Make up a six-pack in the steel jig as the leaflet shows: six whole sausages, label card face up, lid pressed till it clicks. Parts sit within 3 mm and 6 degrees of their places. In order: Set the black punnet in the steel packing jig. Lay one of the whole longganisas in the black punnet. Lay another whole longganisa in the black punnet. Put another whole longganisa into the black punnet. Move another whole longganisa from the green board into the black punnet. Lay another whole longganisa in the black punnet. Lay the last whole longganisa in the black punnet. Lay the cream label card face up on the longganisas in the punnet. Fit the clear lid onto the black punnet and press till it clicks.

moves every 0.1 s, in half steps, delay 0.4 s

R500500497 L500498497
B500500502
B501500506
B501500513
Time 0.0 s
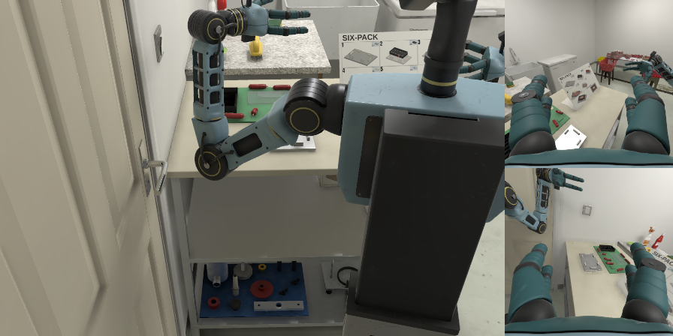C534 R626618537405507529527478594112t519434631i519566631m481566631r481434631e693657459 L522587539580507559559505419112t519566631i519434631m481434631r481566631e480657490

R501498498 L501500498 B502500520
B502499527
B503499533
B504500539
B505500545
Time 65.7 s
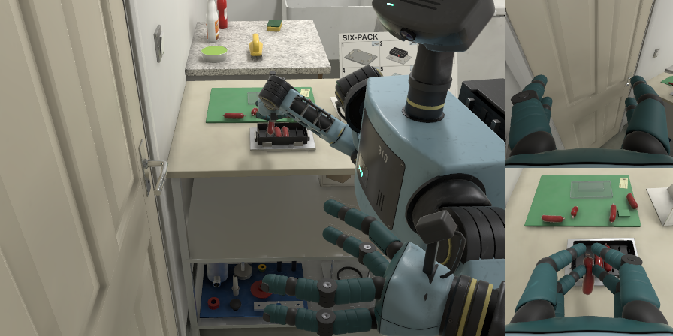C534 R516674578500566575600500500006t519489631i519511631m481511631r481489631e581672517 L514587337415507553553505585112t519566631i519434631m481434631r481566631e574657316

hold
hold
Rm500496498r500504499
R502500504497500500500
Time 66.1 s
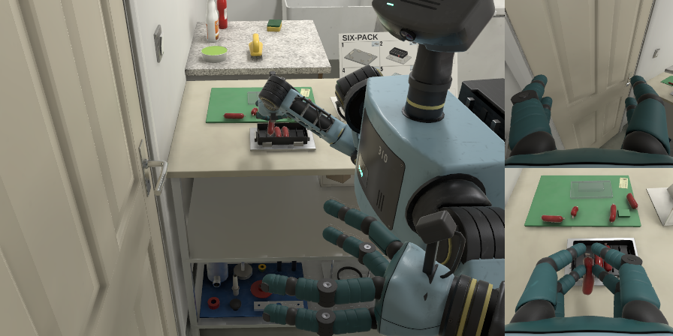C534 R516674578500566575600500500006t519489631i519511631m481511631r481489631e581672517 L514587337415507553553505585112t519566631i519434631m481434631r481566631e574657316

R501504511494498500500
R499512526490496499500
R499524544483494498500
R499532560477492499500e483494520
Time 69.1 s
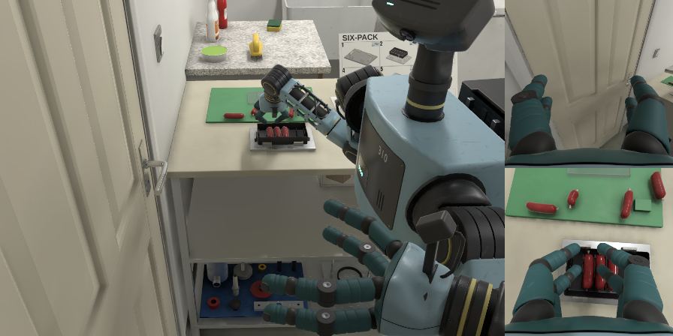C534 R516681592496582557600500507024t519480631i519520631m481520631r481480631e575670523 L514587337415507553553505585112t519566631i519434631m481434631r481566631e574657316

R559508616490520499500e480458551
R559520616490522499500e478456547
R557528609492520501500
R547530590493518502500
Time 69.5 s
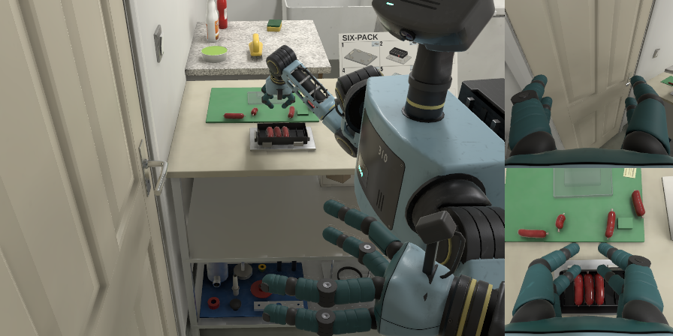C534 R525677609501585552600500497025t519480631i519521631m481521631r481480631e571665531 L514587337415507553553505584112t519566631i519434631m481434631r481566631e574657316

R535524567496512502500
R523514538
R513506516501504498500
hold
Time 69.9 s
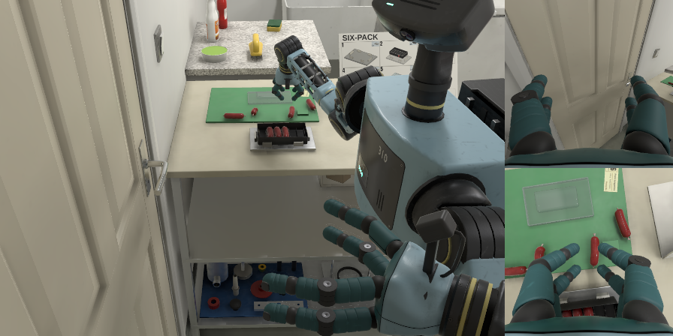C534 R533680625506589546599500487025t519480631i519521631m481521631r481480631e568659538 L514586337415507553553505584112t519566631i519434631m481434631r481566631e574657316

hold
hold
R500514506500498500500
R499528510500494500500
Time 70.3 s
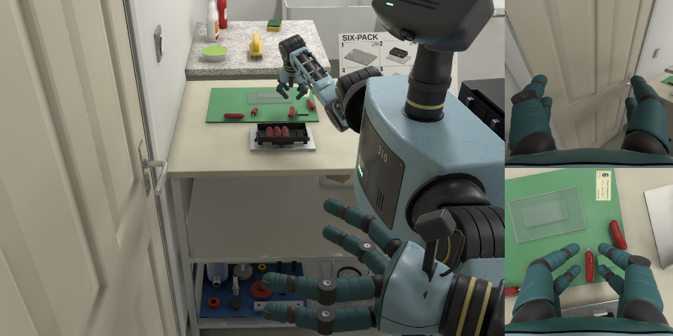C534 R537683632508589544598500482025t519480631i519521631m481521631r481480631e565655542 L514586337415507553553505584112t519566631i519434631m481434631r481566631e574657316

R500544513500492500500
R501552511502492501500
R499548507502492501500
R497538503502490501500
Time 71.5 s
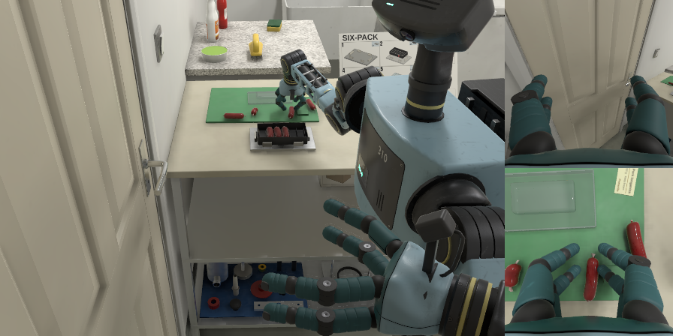C534 R535696635499589545600500502025t519480631i519521631m481521631r481480631e565656540 L514586337415507553553505584112t519566631i519434631m481434631r481566631e574657316

hold
Rt500505500i500494500m500494500r500505500
Rm500490500
Rt500505500i500494500m500496500r500505500
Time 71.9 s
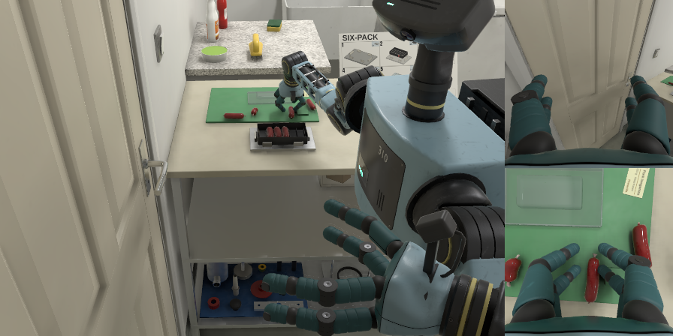C534 R534697635497589545600500506025t519480631i519521631m481521631r481480631e566656541 L514586337415507553553505585112t519566631i519434631m481434631r481566631e574657316

Rt500505500i500494500m500495500r500505500
Rt500504500m500496500r500505500
Rt500503499i500494498m500494498r500505498
Rt500502500i500499500m500497500r500503500
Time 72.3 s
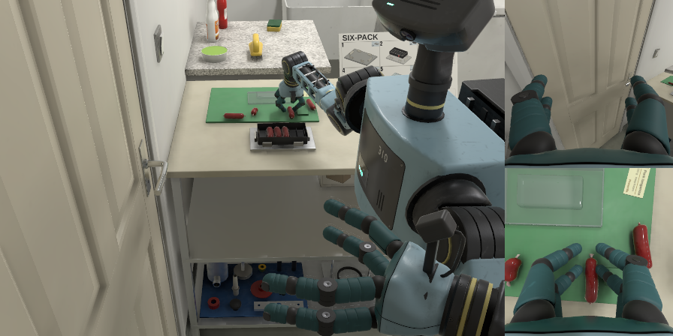C534 R534697635497589546600500507016t519484631i519516631m481516631r481483631e566656540 L514586337415507553553505584112t519566631i519434631m481434631r481566631e574657316

Rt500503499i500495498m500495498r500505498
Rt500500501i500501500m500498500r500502500
Rt500502499i500495498m500495498r500505498
Rt500499500i500502501m500498500r500502500
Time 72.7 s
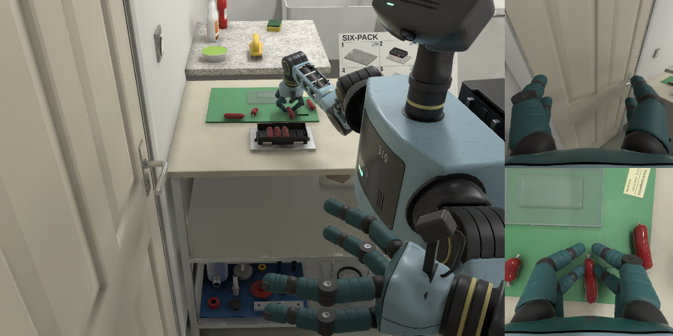C534 R534697635497589546600500507006t519488631i519511631m481513631r481487631e566656540 L514586337415507553553505585112t519566631i519434631m481434631r481566631e574657316

hold
hold
R500490500m500497500
R500476500m500496500r500503500
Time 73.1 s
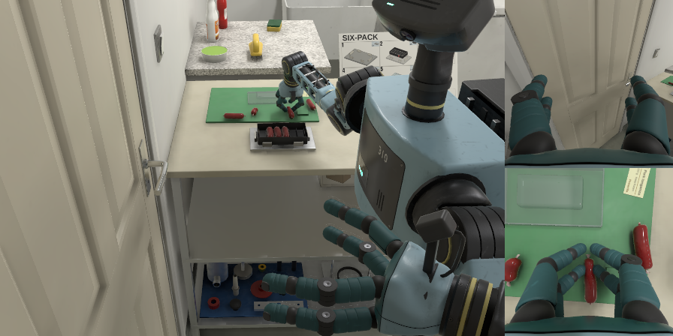C534 R534697635497589546600500507003t519490631i519508630m481513631r481488631e566656540 L514586337415507553553505585112t519566631i519434631m481434631r481566631e574657316

R500454500
R500432497m500496499r500504499
R494414492506502500500m500496499
R486406480510504501500
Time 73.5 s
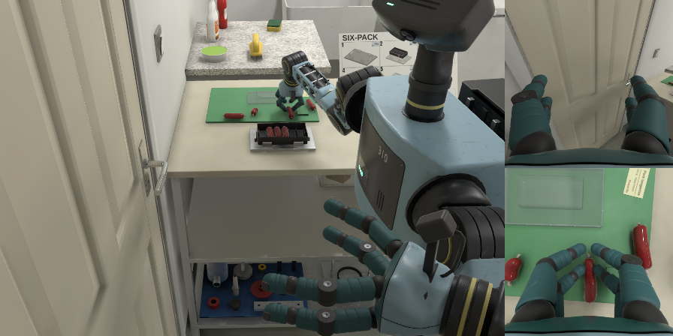C534 R534696635497589546600500507006t519489631i519511631m481513632r481487632e566656540 L514586337415507553553505585112t519566631i519434631m481434631r481566631e574657316

R486416449517506502500r500504498e524520481
R489434414520506501500m500496498
R499460384518504500500r500504498
R507480369513504500500
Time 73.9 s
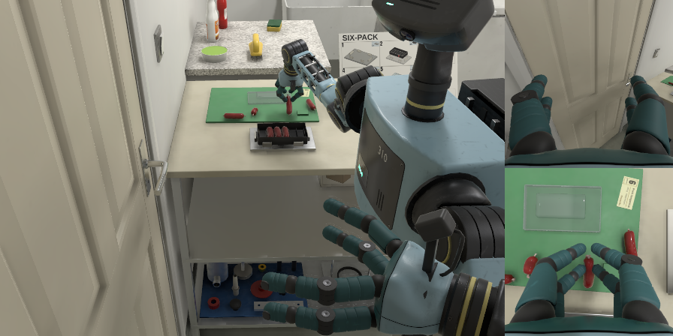C534 R533682634497588548600500506006t519489631i519511631m481512632r481488632e567655541 L514586337415507553553505585112t519566631i519434631m481434631r481566631e574657316

R513494361510504501500e552556421
R516502361507504501500e552548418
R516506364506502500500e552538418
R516508374506502500500e545530420
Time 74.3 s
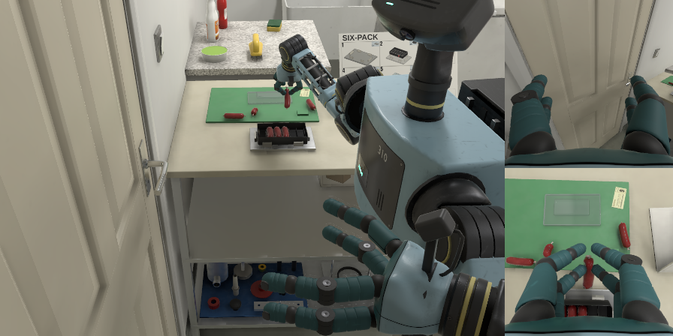C534 R531673617498581558600500503006t519489631i519511631m481511631r481489631e574664532 L514586337415507553553505585112t519566631i519434631m481434631r481566631e574657316

R513508398e535520435
R510506430503502500500e523514454
R507504461e512506476
hold
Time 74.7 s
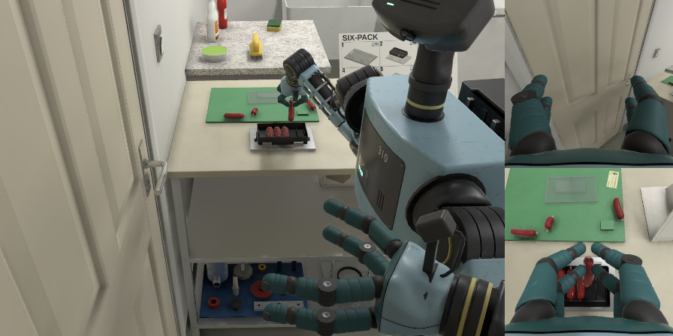C534 R534673594499578563600500501006t519489631i519511631m481511631r481489631e583671517 L514586337415507553553505585112t519566631i519434631m481434631r481566631e574657316

hold
Rm500497499
hold
hold
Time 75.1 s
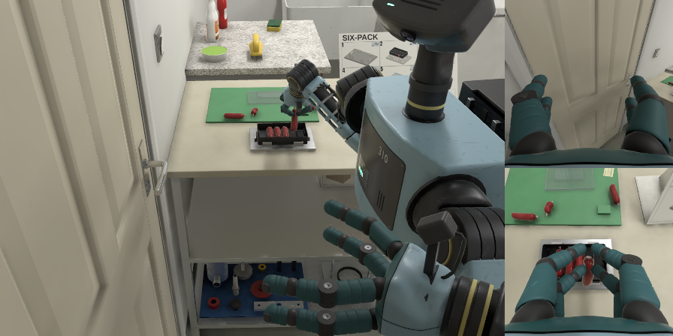C534 R535674584499577564600500501006t519489631i519511631m481511631r481489631e586673511 L514587337415507553553505585112t519566631i519434631m481434631r481566631e574657316

Rm500498499
hold
hold
hold
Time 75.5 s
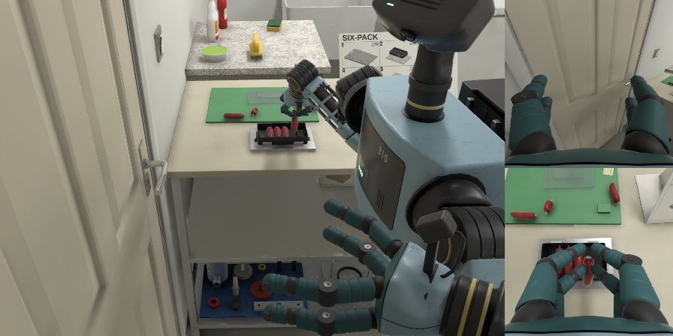C534 R535674584500577564600500501006t519489631i519511631m481511631r481489631e586673511 L514586337415507553553505585112t519566631i519434631m481434631r481566631e574657316

Rm500497498
hold
hold
hold
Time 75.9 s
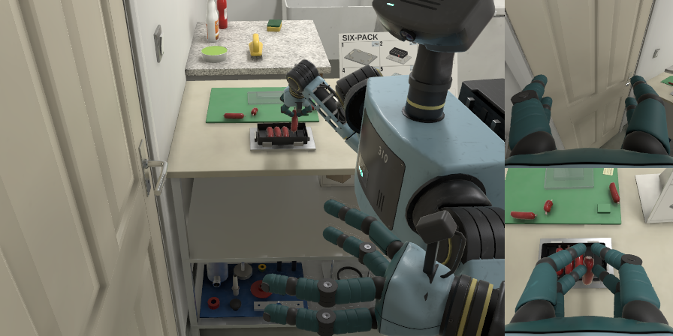C534 R535674584500577563600500501006t519489631i519511631m481512631r481489631e586673511 L514586337415507553553505585112t519566631i519434631m481434631r481566631e574657316

Rm500496499
hold
hold
hold
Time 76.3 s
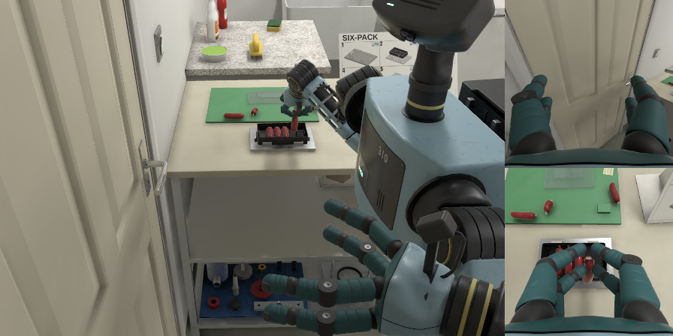C534 R535674584500577564600500501006t519489631i519511631m481512630r481489631e586673511 L514586337415507553553505585112t519566631i519434631m481434631r481566631e574657316

hold
hold
hold
Rm500497500
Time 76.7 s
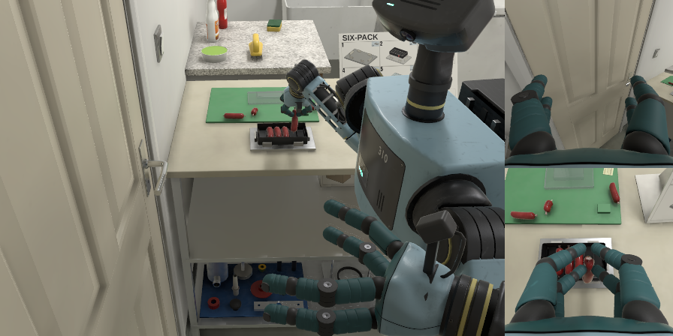C534 R535674584500577563600500501006t519489631i519511631m481511631r481489631e586673511 L514586337415507553553505585112t519566631i519434631m481434631r481566631e574657316

hold
hold
hold
hold
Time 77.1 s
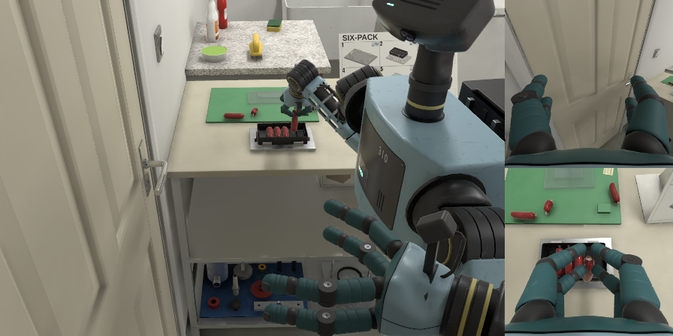C534 R535674584500577563600500501006t519489631i519511631m481511631r481489631e586673511 L514586337415507553553505585112t519566631i519434631m481434631r481566631e574657316

hold
hold
Rm500496498
hold
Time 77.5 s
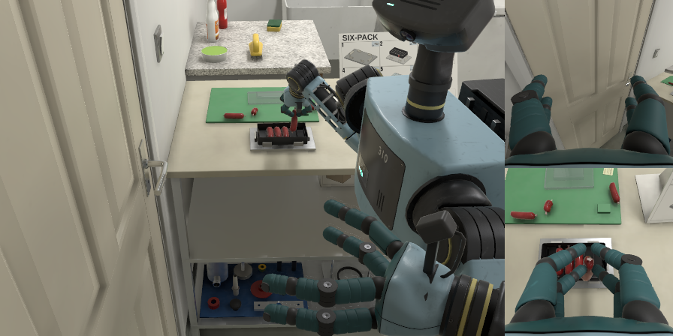C534 R535674584500577563600500501006t519489631i519511631m481511632r481489631e586673511 L514586337415507553553505585112t519566631i519434631m481434631r481566631e574657316

hold
R500502503497500500500
R500504506493498499500m500497499
R500510513486496498500m500498499
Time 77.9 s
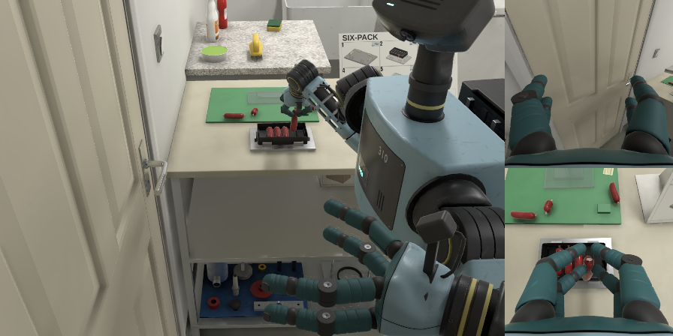C534 R535674584500577563600500501006t519489631i519511631m481511631r481489631e586673511 L514586337415507553553505585112t519566631i519434631m481434631r481566631e574657316

R499516523476494498500r500503499
R498522530466492497500
R497526534461490496500
R497526534459488496500
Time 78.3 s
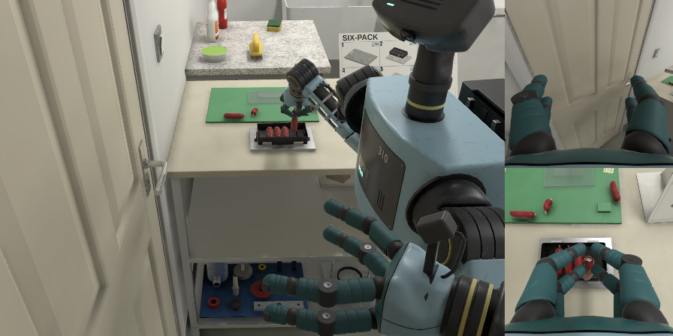C534 R535675585499580561600500501006t519489631i519511631m481511631r481489631e585673512 L514587337415507553553505584112t519566631i519434631m481434631r481566631e574657316

R497526534459488496500
R498526530463490497500e473474550
R498528524467492498500e479476540
R500530513477494499500
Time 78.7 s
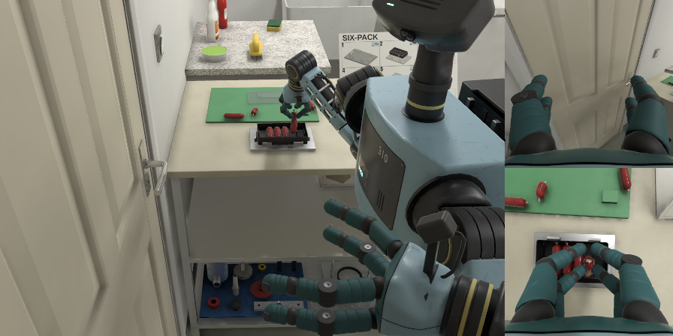C534 R534680590498591542600499507006t519489631i519511631m481511631r481489631e579671521 L514586337415507553553505584112t519566631i519434631m481434631r481566631e574657316

R501532498487496500500
R502532489
R502528486
R500522487500500500500
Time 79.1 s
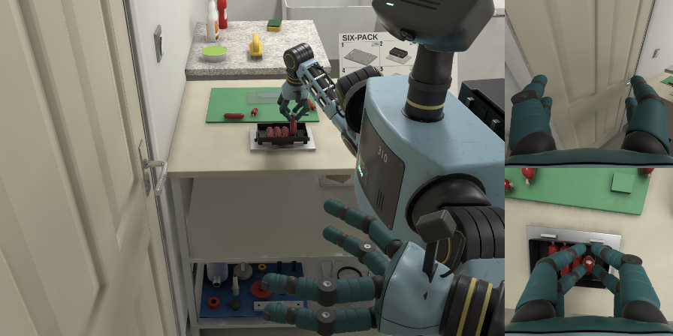C534 R534685594498598522599500513006t519489631i519511631m481511631r481489631e575667528 L514586337415507553553505584112t519566631i519434631m481434631r481566631e574657316

R501518493t500498501i500502500m500499499r500501500
R501514498t500492501i500509500m500507499r500493500
Rm500508499r500492500
Rt500494500m500508500r500492500
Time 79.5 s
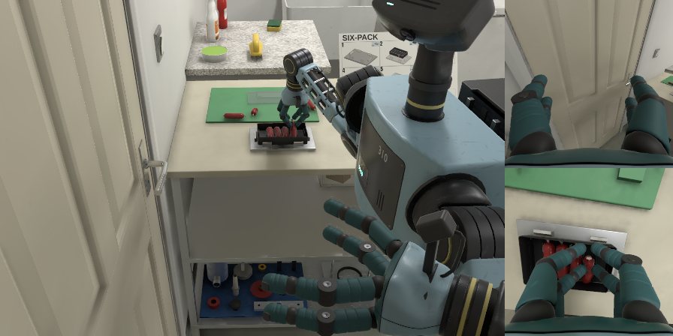C534 R534689592498598520599500514006t519489631i519511631m481511631r481489631e575668526 L514586337415507553553505585112t519566631i519434631m481434631r481566631e574657316

Rm500505501
Rm500502501
hold
hold
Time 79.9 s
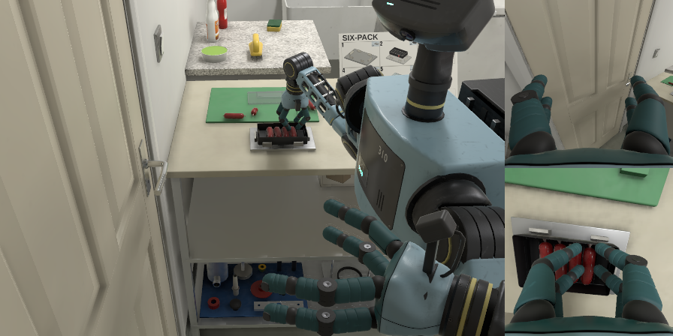C534 R534692592498598519599500514020t519482632i519518631m481516630r481484631e576669525 L514586337415507553553505585112t519566631i519434631m481434631r481566631e574657316

R501488498
R500476500
R495458506502498501500
R488446514504494501500t500495500i500504500m500505500r500495500e501476533
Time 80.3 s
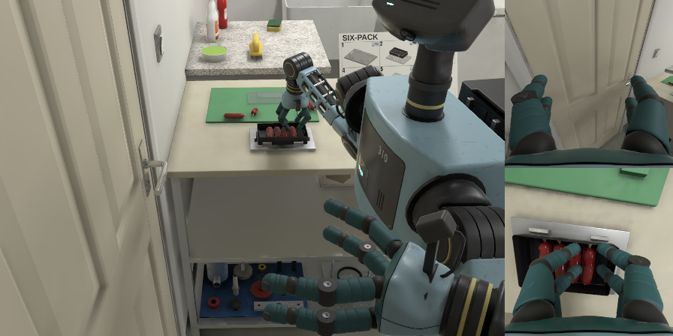C534 R534692592498598520599500514023t519481631i519520631m481520631r481481631e576669525 L514586337415507553553505585112t519566631i519434631m481434631r481566631e574657316

R477444527509486502500e500468540
R464452543512478505500i500504500m500504500
R451466558516472506500
R441476568520466507500
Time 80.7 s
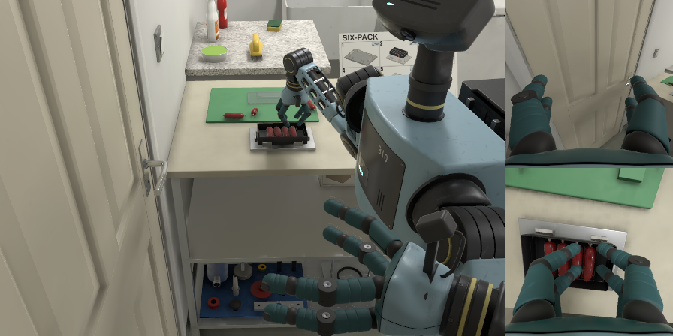C534 R533687592497598520599500514023t519481631i519520631m481520631r481481631e575668526 L514586337415507553553505585112t519566631i519434631m481434631r481566631e574657316

R436484572523462510500
R436488572525460511500
R438490566525460514500
R440492561524460515500
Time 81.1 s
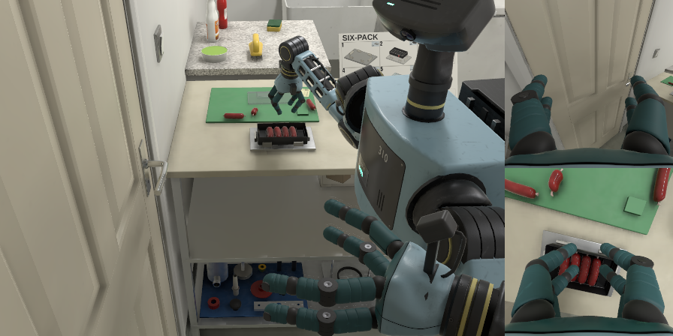C534 R525679602491596527596500529032t519476631i519524631m481524631r481476631e573661535 L514586337415507553553505584112t519566631i519434631m481434631r481566631e574657316

R443494554523458517500e491486513
R447496547523458517500
R452500538521460518500
R454502532520460520500
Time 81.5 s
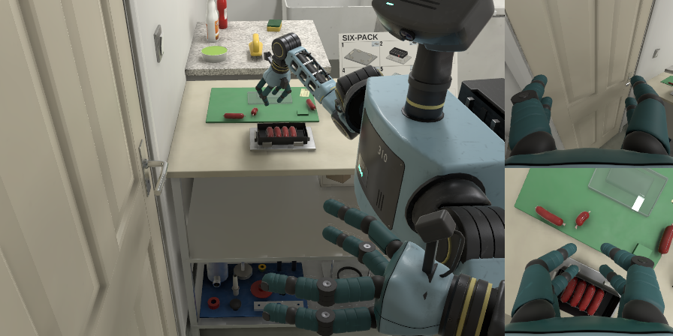C534 R514677614478591536586501551032t519476631i519524631m481524631r481476631e569658539 L514586337415507553553505584112t519566631i519434631m481434631r481566631e574657316

R459506523519460521500
R462508517519460521500
R467510508517460523500
R467512501515460523500
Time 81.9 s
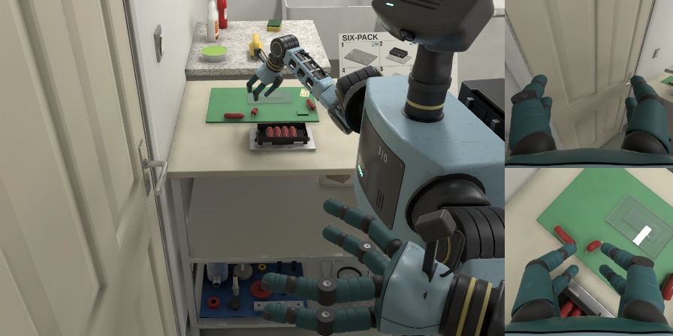C534 R505677622460583539571501571032t519476631i519524631m481524631r481476631e567656541 L514586337415507553553505584112t519566631i519434631m481434631r481566631e574657316

R470516495513460525500
R474516491512460523500
R475516486510462525500
R478516486509464523500
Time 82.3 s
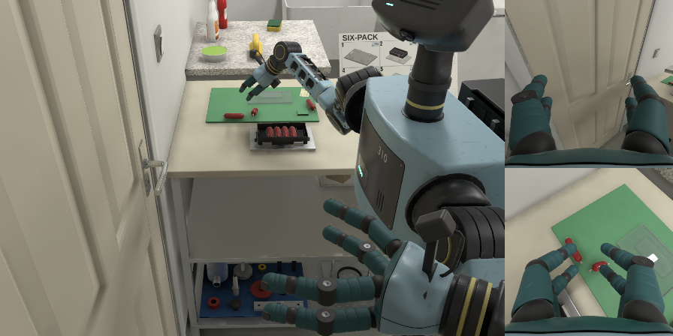C534 R499678624444575535554501584032t519476631i519524631m481524631r481476631e566656541 L514586337415507553553505584112t519566631i519434631m481434631r481566631e574657316

R482512487507472519500
R489508491505480512500
R495504493502488507500
hold
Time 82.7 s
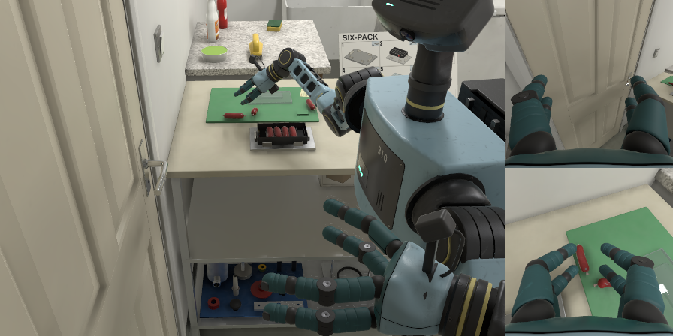C534 R493681622425562523530501595032t519476631i519524631m481524631r481476631e563657540 L514586337415507553553505584112t519566631i519434631m481434631r481566631e574657316

hold
hold
hold
hold
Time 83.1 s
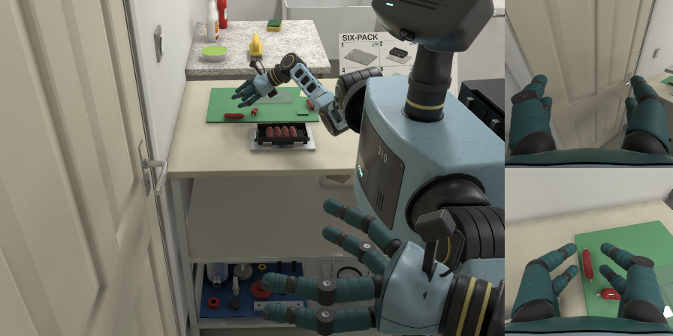C534 R491682621420557517521500598032t519476631i519524631m481524631r481476631e561657540 L514586337415507553553505584112t519566631i519434631m481434631r481566631e574657316

R497510500
R492524501
R486540501500498500500
R485552503
R486554501501496498500
R492548501
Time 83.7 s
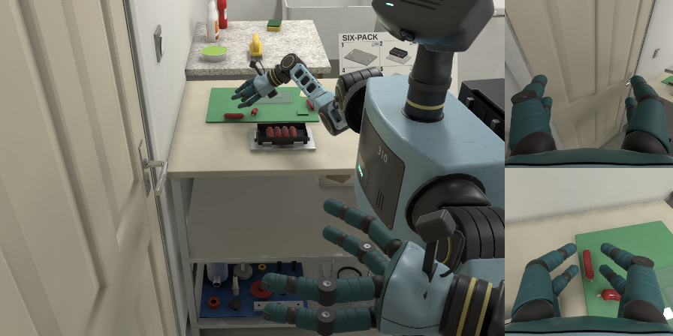C534 R490683621420557517521500598032t519476631i519524631m481524631r481476631e561657540 L514586337415507553553505585112t519566631i519434631m481434631r481566631e574657316

R497534500
R501522498
R501510498
hold
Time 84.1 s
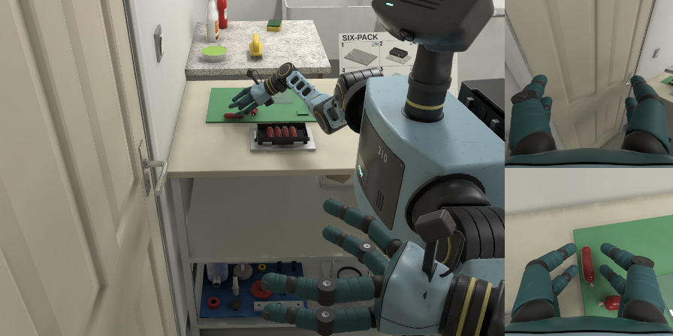C534 R488692622420557516519500598032t519476631i519524631m481524631r481476631e557656541 L514586337415507553553505584112t519566631i519434631m481434631r481566631e574657316

hold
Rt500506500i500494500m500494500r500506500
Rt500513500i500488500m500488500r500512500
Ri500488500m500488500r500512500
